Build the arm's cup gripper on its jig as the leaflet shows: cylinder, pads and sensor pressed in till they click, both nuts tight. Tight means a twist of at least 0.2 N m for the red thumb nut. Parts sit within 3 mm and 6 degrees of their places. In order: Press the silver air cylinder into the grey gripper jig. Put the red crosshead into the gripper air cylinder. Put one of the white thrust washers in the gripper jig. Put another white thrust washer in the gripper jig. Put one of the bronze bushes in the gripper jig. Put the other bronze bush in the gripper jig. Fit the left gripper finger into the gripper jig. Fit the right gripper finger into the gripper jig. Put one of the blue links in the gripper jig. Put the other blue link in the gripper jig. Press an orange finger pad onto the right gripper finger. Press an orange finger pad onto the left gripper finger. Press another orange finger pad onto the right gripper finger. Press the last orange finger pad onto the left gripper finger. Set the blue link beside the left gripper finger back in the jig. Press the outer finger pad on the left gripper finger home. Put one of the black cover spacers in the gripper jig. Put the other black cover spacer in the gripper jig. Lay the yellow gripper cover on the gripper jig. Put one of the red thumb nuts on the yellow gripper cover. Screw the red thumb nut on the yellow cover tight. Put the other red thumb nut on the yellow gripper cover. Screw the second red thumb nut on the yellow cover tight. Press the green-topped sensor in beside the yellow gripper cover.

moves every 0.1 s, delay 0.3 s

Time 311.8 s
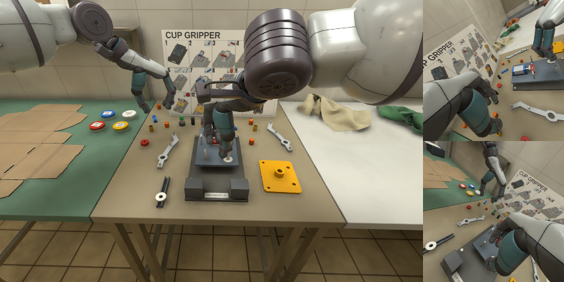C536 R502571343498600500462499592036t521530653i534586655m509586654e627503294 L456570391499600499416499445044t522475653i534409655m509410654e362512293

R464500481500470500500
R464501481499471500500
R464503481499472500500e478507518
R470514484500476500500
R478525488500482501500
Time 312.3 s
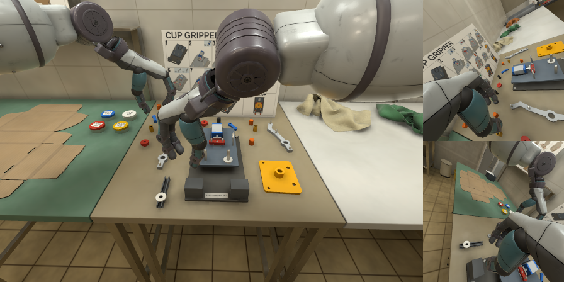C536 R483571332500600500419500559036t521530653i534586655m509586654e619504301 L456570391499600499416499445044t522475653i534409655m509410654e362512293

R488527494499490501500
R496522498
R500512500e501504501
hold
R500500499
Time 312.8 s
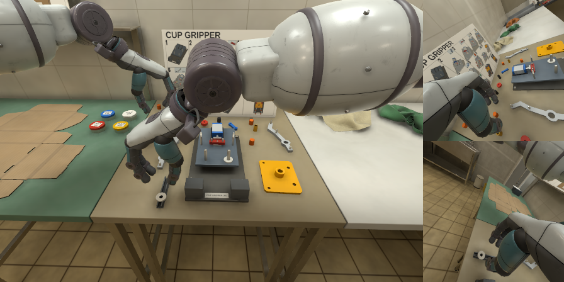C536 R471581326501600499404501529036t521530653i534586655m509586654e609512309 L456570391499600499416499445044t522475653i534409655m509410654e362512292

hold
R500502500
R499507498
R498513494500499500500
R498518493
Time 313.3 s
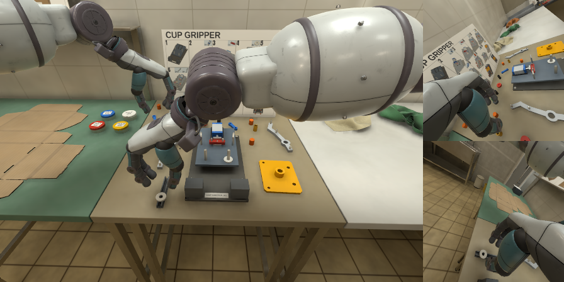C536 R471582326500600499404500529036t521530653i534586655m509586654e609513310 L456570391499600499416499445044t522475653i534409655m509410654e362512292

R498520494
R499517497
R500513499e497503502
R500507499e499500500
Re501500500
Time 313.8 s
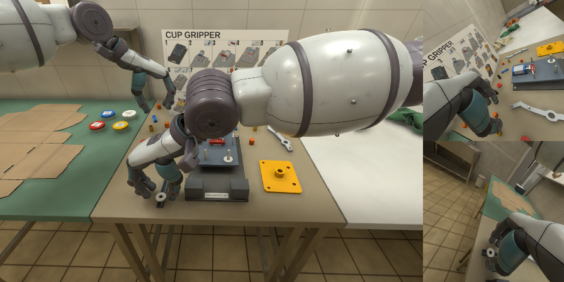C536 R470591323500600499404501529036t521530653i534586655m509586654e608517311 L456570391499600499416499445044t522475653i534409655m509410654e362512292

hold
R500502500t500501500i500498500m500499500
Rt501504500i500495500m500496500
hold
Ri500495500m500495500
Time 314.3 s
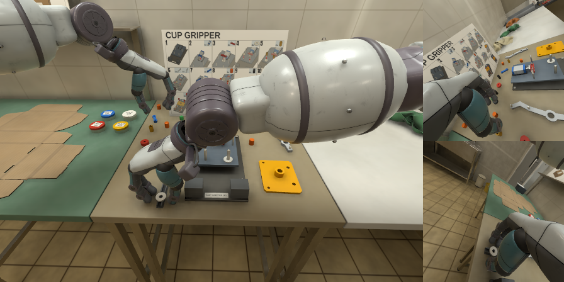C536 R470593323500600499404501529036t521530653i534586655m509586654e608518312 L456570391499600499416499445044t522475653i534409655m509410654e362512293

R500501500t500504500i500495500m500495500
Ri500495500m500495500
Rt500504500i500495500m500495500
Rt500505500i500495500m500495500
Ri500495500m500501500
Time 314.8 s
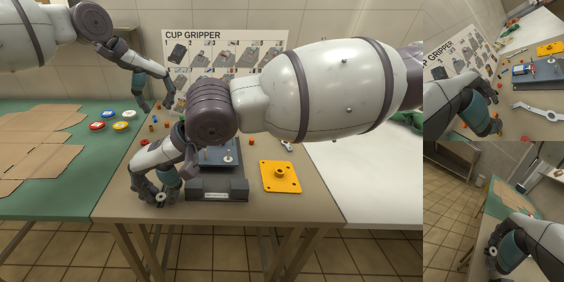C536 R470593323500600499404501529025t522533653i534578655m509579654e608518312 L456570391499600499416499445044t522475653i534409655m509410654e362512292

Rt500505500i500495500m500501500
Rt500506500i500494500
Rt500502500i500499500m500499500
Rt500506498i499498499m500497499
Rt501510497i498496498m499495498
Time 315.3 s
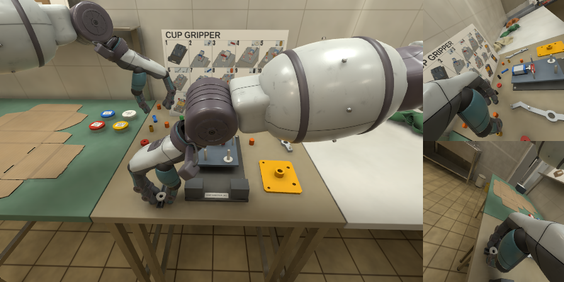C536 R470593323500600499404501529017t522537654i534571655m509578655e608517312 L456570391499600499416499445044t522475653i534409655m509410654e362512292

Rt501513496i498494497m499494497
Rt501511497m500495498
Rt501511497i499493498m500494498
hold
hold
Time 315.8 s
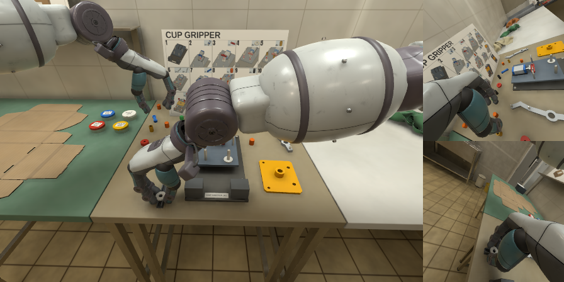C536 R470593323500600499404501529013t521540653i533571654m509576654e608518312 L456570391499600499416499445044t522475653i534409655m509410654e362512292

R500498500
R500494500
R500490500
R500487500
R500484500
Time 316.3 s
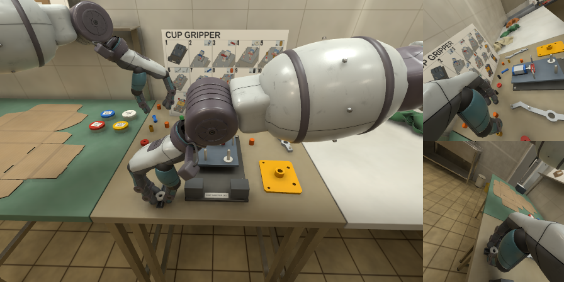C536 R470592323500600499404500529012t521540653i534570655m509576654e608517312 L456570391499600499416499445044t522475653i534409655m509410654e362512292

R501480500
R503470503500504500500e504480493
R507463507500509500500e505475490
R513470513500517500500e509478488
R519484518500524500500e511484488
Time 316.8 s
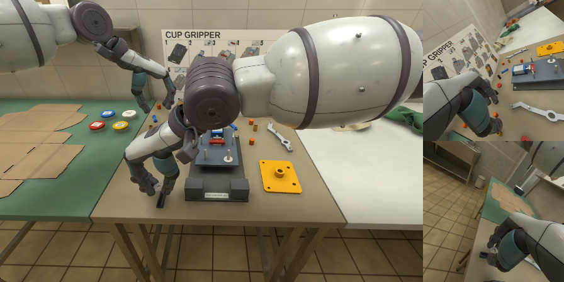C536 R470584323500600499404500529012t521540653i534570655m509576654e609514310 L456570391499600499416499445044t522475653i534409655m509410654e362512292

R522494522500528500500e510486489
R523498523500528500500e507489491
R522501522500528499500e504490494
R522500522500529499500
R522500522501529499500
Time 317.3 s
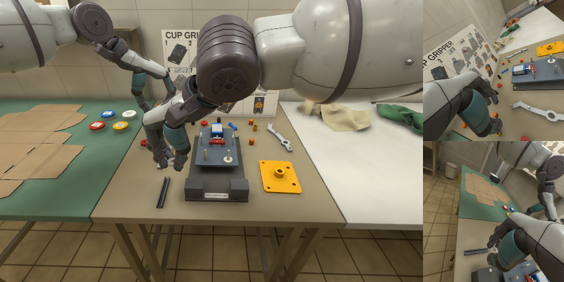C536 R480573333499600499426501568012t521540653i534570655m509575654e614503304 L456570391499600499416499445044t522475653i534409655m509410654e362512292

R522501522501528499500e497492499
R521501521501527499500e494490500
R518502519501524499500t503511497
R512508513500516499500
R506513506500508499500
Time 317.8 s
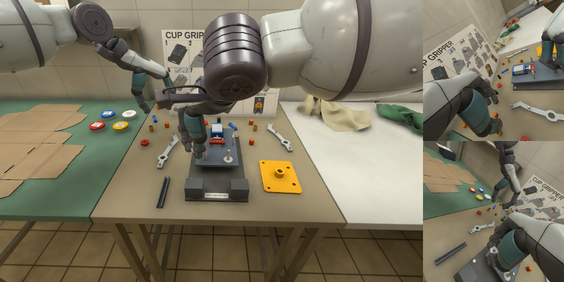C536 R491573344499600499465501594012t521540653i534570655m509575654e615500302 L456571391499600499416499445044t522475653i534409655m509410654e362512292

R502511502
Ri498493497m500496499
hold
hold
R500500499502500500500
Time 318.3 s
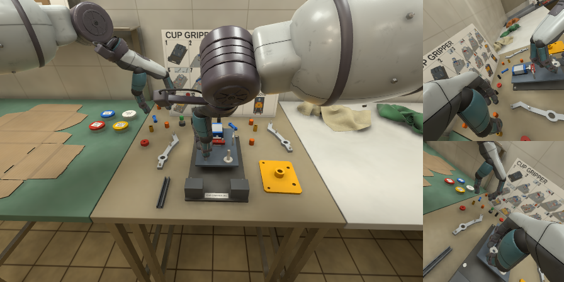C536 R496577348500600499485501599012t522540653i534570655m509575654e613501304 L456571391499600499416499445044t522475653i534409655m509410654e362512292

R500501498504500501500
R500502497504500501500
R500504498503500501500
R499505499
R499506500
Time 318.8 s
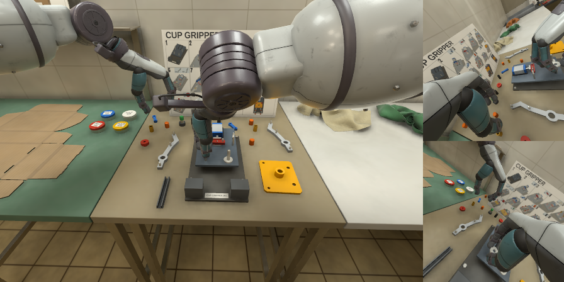C536 R496577348499600503485497599012t522540653i533570654m509575654e613501304 L456571391499600499416499445044t522475653i534409655m509410654e362512292

hold
R500502500
Re500497499
hold
hold
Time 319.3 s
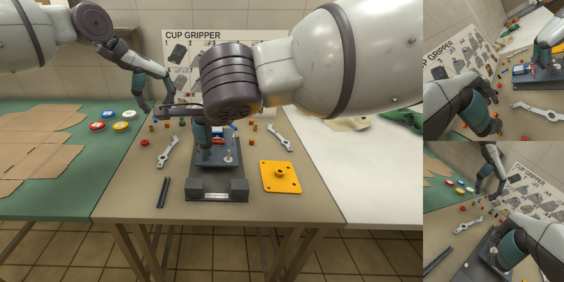C536 R495579348498600505485495599012t522540653i533570654m509576655e613503304 L456571391499600499416499445044t522475653i534409655m509410654e362512292

R500505500
R500510500
R500511500
R500509500
R500505500t501511497
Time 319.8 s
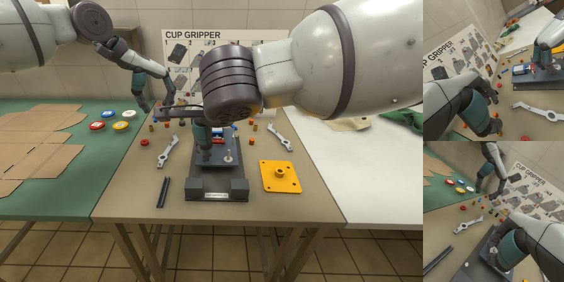C536 R495580348499600505485495599012t522540653i533570654m509576655e613502304 L456570391499600499416499445044t522475653i534409655m509410654e362512292

hold
hold
Rt501505499i499496499m500498499
Rt501500500i500500501m500499500
Rt500499500i500501500m500501500
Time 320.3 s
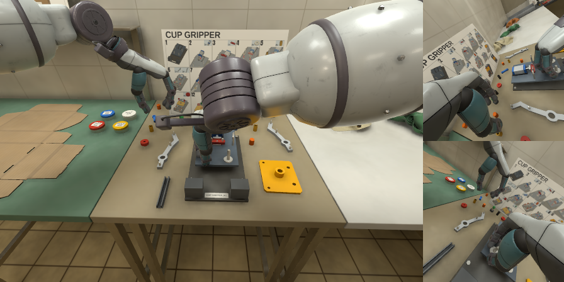C536 R495583348498600505485495599012t521540653i533570654m509576655e613504305 L456570391499600499416499445044t522475653i534409655m509410654e362512292

hold
Rt500499500i500501499m500501500
Ri500501500m500501500
Rt500495500i500506500m500505500
Rt500492500i500512500m500509500
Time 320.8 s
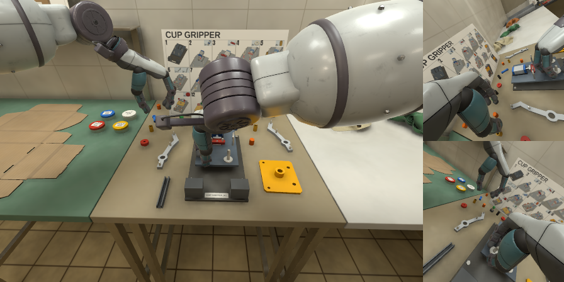C536 R495583348498600505485495599016t521538653i534572655m509577655e613504305 L456570391499600499416499445044t522475653i534409655m509410654e362512292

Rt500494500i500511500m500506500
Rt500498500i500506500
Rm500499500
hold
hold
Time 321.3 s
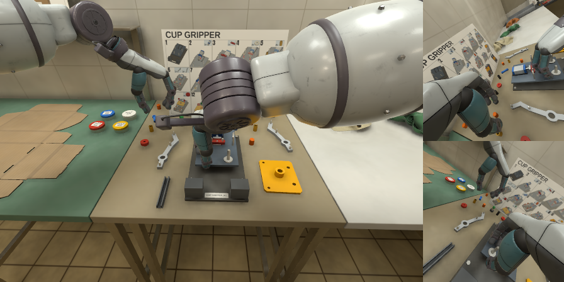C536 R495583348498600505485495599033t521531653i534584655m509585655e613504305 L456570391499600499416499445044t522475653i534409655m509410654e362512292

hold
R500491500
R500481500e502488495
R500470500e502481492
R500464499e502481491
R500468500e502484492
R500478500e501488494
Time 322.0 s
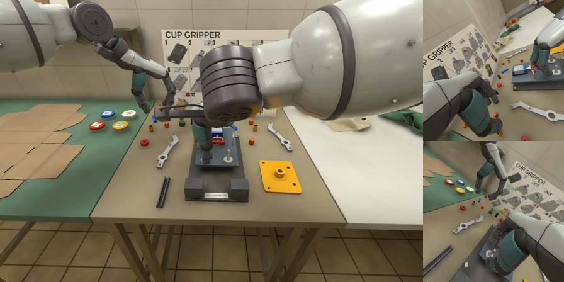C536 R495577348498600505485495599032t521531653i534584655m509584655e613500303 L456571391499600499416499445044t522475653i534409655m509410654e362512292

R500489500
hold
hold
hold
hold
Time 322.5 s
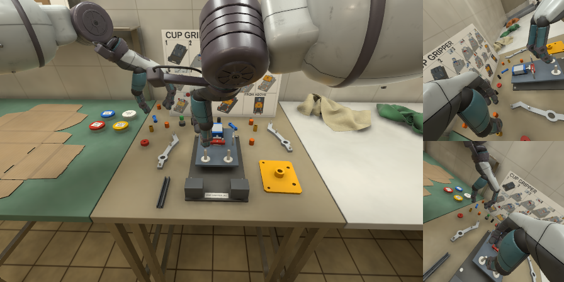C536 R495566348498600505485495599032t521531653i534584655m509584655e614495301 L456570391499600499416499445044t522475653i534409655m509410654e362512292

Rt500495501i499507502m500496497
Rt500482503i496521503m498480483
Rt500471502i494531501m498474463
Rt501463498i493535497m500478451
Rt501472496i493524495m501491460
Rt500484496i494512496m501497481
Rm501499493
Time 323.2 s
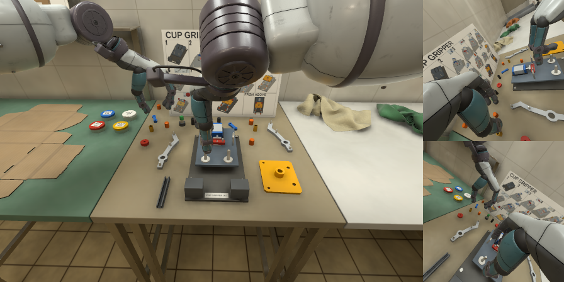C536 R495566348498600505485495599056t521508656i529611657m507559625e614495301 L456570391499600499416499445044t522475653i534409655m509410654e362512292

Ri498501500m500500496
Rm500501497
hold
R500500501t500507502i500492502
R504500505500501500500t500510502i500489502
